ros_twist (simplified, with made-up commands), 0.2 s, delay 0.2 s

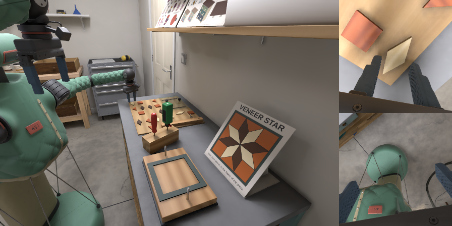R 429 -203 411, 0 0 -100, 0 -100 0, 110. L 455 551 43, 0 0 -100, -71 -70 0, 41. Camera 783 -668 553, -2 89 -45, 100 2 0

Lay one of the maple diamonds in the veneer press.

right_twist: {linear: {x: 0.000, y: 0.000, z: 0.000}, angular: {x: 0.00, y: 0.00, z: 0.00}}
right_gripper: {position: 0.110}
left_twist: {linear: {x: 0.002, y: -0.004, z: -0.022}, angular: {x: 0.00, y: 0.00, z: 0.00}}
left_gripper: {position: 0.041}
